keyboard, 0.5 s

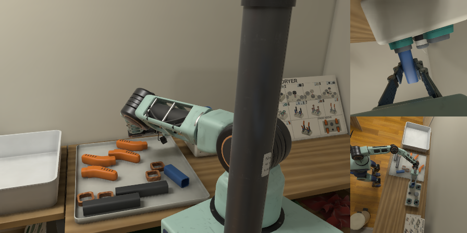R 124 457 1162, 96 -1 27, -27 -1 96, 34. Base. Camera 608, 0 35 94, 100 -1 0

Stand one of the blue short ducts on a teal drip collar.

> d1 f21 x10
